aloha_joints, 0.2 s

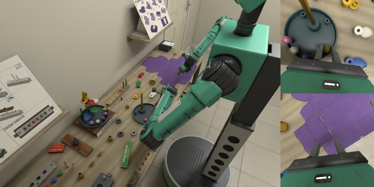R joints 54 70 -106 130 18 -69 -71, 383 -355 81, 38 -18 -91, -43 -90 0, 50. L joints 33 32 -84 118 11 -88 -96, 407 76 47, 43 0 -91, 0 -100 0, 29. Torso joints 783. Base. Camera 72 889 975, 37 -64 -67, -87 -50 0
[0.576, 0.551, -1.460, 2.063, 0.192, -1.531, -1.675, 0.26, 0.944, 1.230, -1.844, 2.266, 0.316, -1.208, -1.247, 0.45, 0.783, 0.000, 0.000, 0.000]

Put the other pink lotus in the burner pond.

[0.603, 0.540, -1.445, 2.076, 0.226, -1.558, -1.693, 0.30, 0.944, 1.230, -1.844, 2.265, 0.316, -1.207, -1.247, 0.45, 0.783, 0.000, 0.000, 0.000]
